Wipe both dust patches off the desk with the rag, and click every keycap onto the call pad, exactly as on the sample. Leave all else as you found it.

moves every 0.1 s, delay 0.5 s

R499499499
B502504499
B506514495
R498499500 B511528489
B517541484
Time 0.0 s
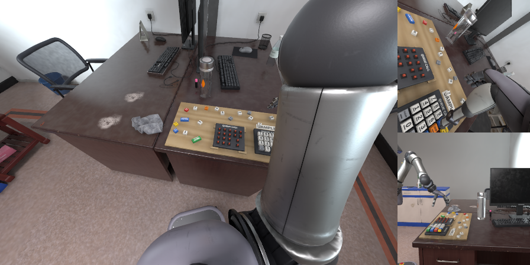C555 R571596340500600500477500597080t513490603i518589604m503590605r489590602e526513285

B521551481
B524557479
B524558479
B523554480
B520547483
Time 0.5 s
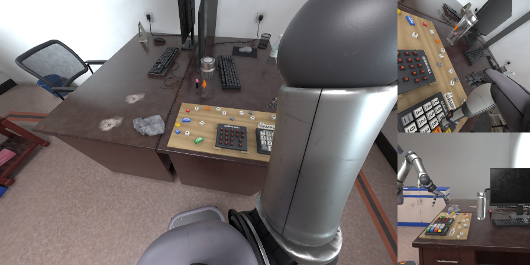C555 R570596340499600500477500597080t513490603i518589604m503590605r489590602e524512285

B516537486
B510523491
B504509496
hold
hold
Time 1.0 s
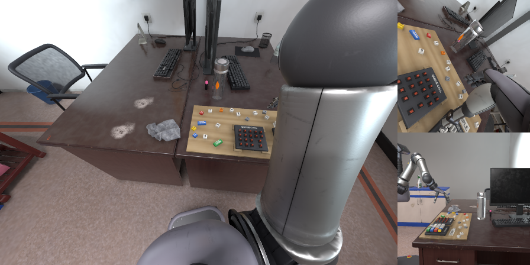C555 R571595340500600500477500597080t513490603i518589604m503590605r489590602e527513285

hold
hold
hold
hold
hold
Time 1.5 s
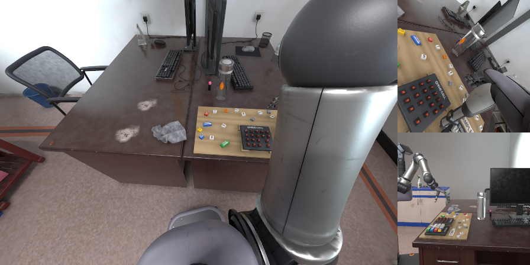C555 R571596340500600500477500597080t513490603i518589604m503590605r489590602e526513285

hold
B502505498
B504512495
B508522492
B511530489
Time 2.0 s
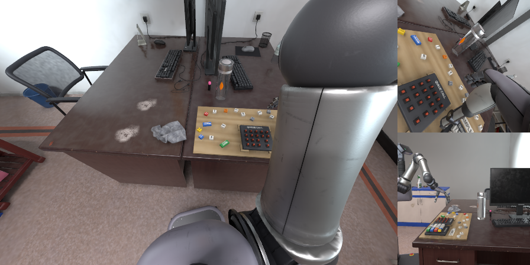C555 R571596340500600500477500597080t513490603i518589604m503590605r489590602e526513285

B514538485
B517545482
B519552480
B521557478
B523561476
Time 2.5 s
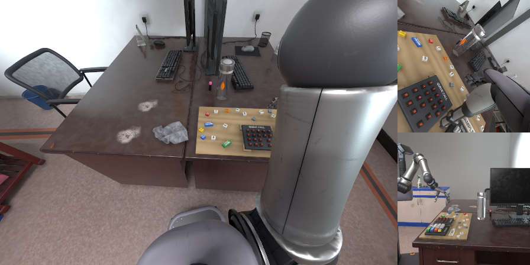C555 R571596340500600500477500597080t513490603i518589604m503590605r489590602e525512285

B525565475
B526568474
B526569473
B526569473
B526568474
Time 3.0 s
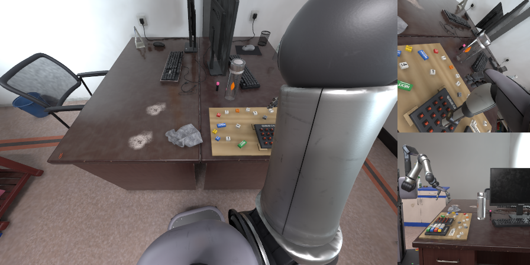C555 R571596340500600500477500597080t513490603i518589604m503590605r489590602e529512285

B525566475
B524563475
B522559477
B520554479
B518547482
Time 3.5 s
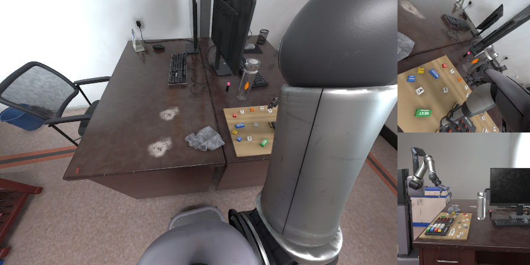C555 R571596340500600500477500597080t513490603i518589604m503590605r489590602e526513285

B515540484
B512533487
B509525490
B506517494
hold
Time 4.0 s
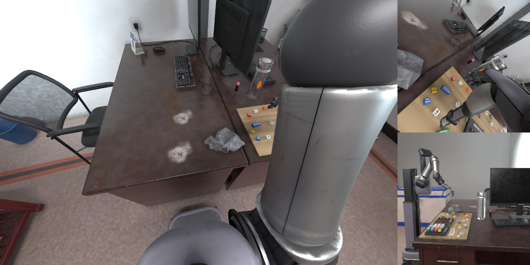C555 R571595340500600500477500597080t513490603i518589604m503590605r489590602e527513285

hold
hold
hold
hold
hold
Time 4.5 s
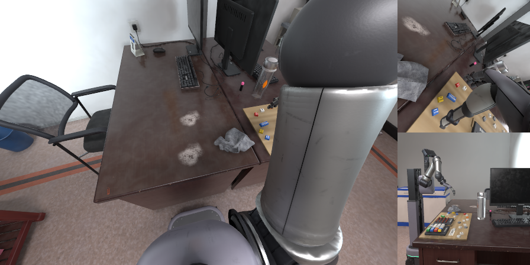C555 R571595340500600500477500597080t513490603i518589604m503590605r489590602e527513285

hold
hold
hold
R499502500499501500500
R498508501498504500500e504500501
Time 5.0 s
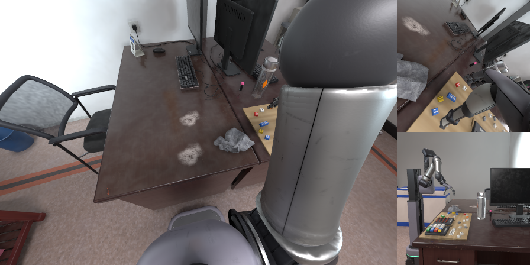C555 R571596340500600500477500597080t513490603i518589604m503590605r489590602e526513285

R497516502497507501500e508500501
R495525503495511501500e513500501
R493533504494515502500e517500502
R489539504493519502500e520501503
R485543504492522501500e523501503
R480544503492524501500e526502503
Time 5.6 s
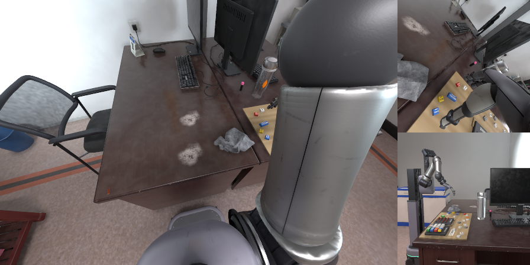C555 R571597340500600499479501598080t513490603i518589604m503590605r489590602e527513285

R475542501492525500500e529502502
R470538500493526499500e531503501
R466532498494527497500e532504501
R464524498497526496500e532505500
R463514497499526495500e532506499
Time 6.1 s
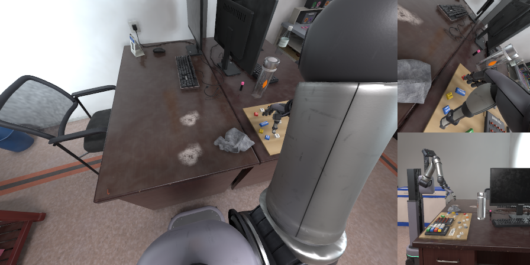C555 R568609341496600491498509600080t513490603i518589604m503590605r489590602e533513286

R464505497501524495500e532507498
R466495497504523495500e530507498
R469488496505521495500e528508497
R473482496507519494500e526507497
R478480496508517495500e523508497
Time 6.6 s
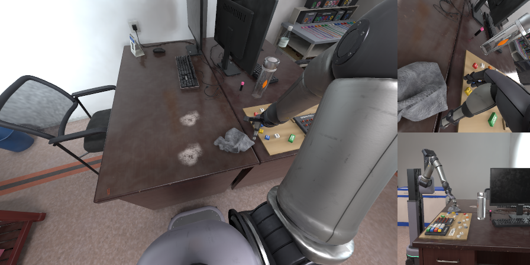C555 R557624341493598484532517593080t513490603i518589604m503590605r489590602e544514287

R483478496508515495500e520507497
R487480497507512496500e516506497
R490483497506509497500e512505498
R493488498504506498500e508503499
hold
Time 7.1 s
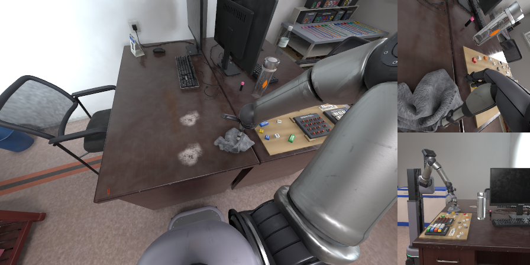C555 R545623340496599490559511580080t513490603i518589604m503590605r489590602e555517286

R498496499
hold
hold
hold
hold
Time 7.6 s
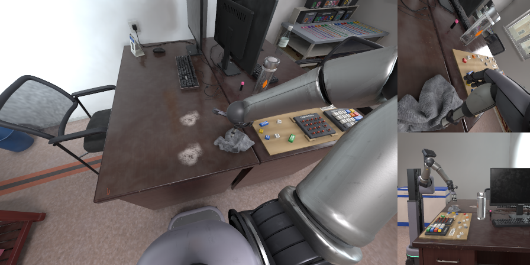C555 R539616340500600500572501570080t513490603i518589604m503590605r489590602e561519285

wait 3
R499499499
hold
hold
R499521500t500507501i500493501m500492500r500493500
R499543500t500507502i500494502m500498500r500494500
R499562500t501530503i499484503m500490500r500493500
R499566500t500505500i500496500m500495500r500495500
R499556499i500500499r500496500
R499542498i500504498m500498500
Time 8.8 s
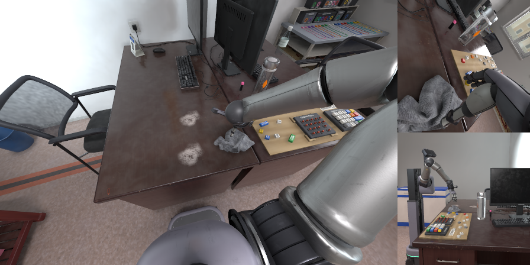C555 R539616339500600500572500569080t513491604i518587605m503588605r490588602e561519286

R499525499t500506500i500497500m500496500r500495500
R499512499t501526499i500486501m500490500r500495500
Rt502535496i500482500m500489499r500495500
Rt502526497i500489499m500493499r500496500
Rt502518496i500492498m500491499r500493500
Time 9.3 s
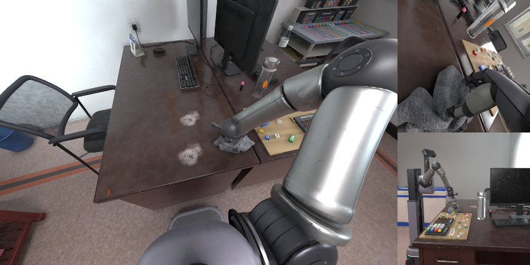C555 R539637339500600499572500569064t513502605i517579606m503580605r490580602e556529299

Ri500494498m500489499r500486500
Rt501501500i500497499m500491500r500486500
R501503500t501500501i500498500r500489500
R501499500t501509499i500494499m500495500
R501495500t502518494i500488497m500492498r500496500
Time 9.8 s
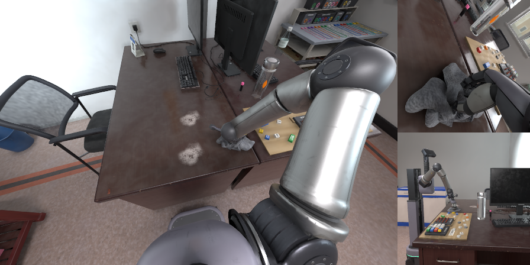C555 R539640340499600500572501569027t512525603i517562605m503567604r490572602e556532303

Rt502518494i500488497m500492498r500497500
Rt502513495i500491498m500492499r500495500
R499496499i500492498m500494499r500495500
Rt501510496i499490497m500494499r500495500
Rt501512495i499489497m500494499r500495500
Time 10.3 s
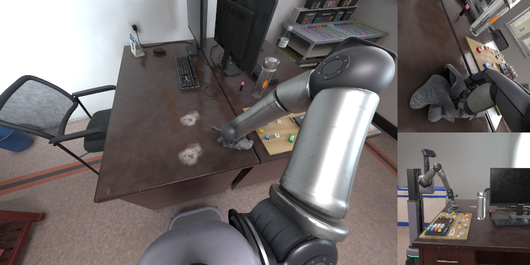C555 R539640339499600500572501569011t513531601i517555604m503557604r490557602e556532302

Ri499488496
Rt502513493i500487495m501494498r500496500
Rt502514493i500486495m501494498
hold
R499498500t502515493r500498500
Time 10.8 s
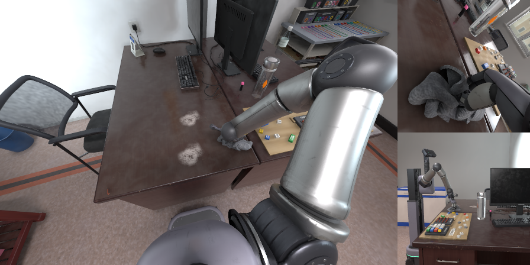C555 R539639339500600500572500569000t514540600i517550604m503548604r490549602e556531301

R499490500t502516492i499486494m500493497
R497482498
R488476491i499485494m500493497r500498500e501485486
R476475482t502516492
R457481469
R443488459t501517491i499484494m501493497
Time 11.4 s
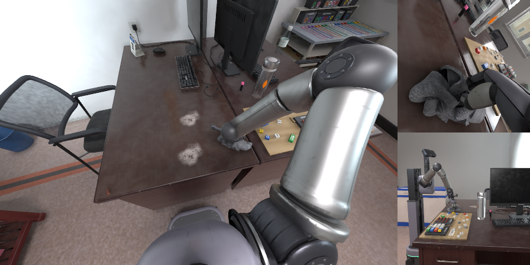C555 R539639339500600500572500569000t514540601i518549605m504546604r490545603e556531301

R432495451
R430500449t501517491
R437510453r500499500
R450520461
R467525475m500493496
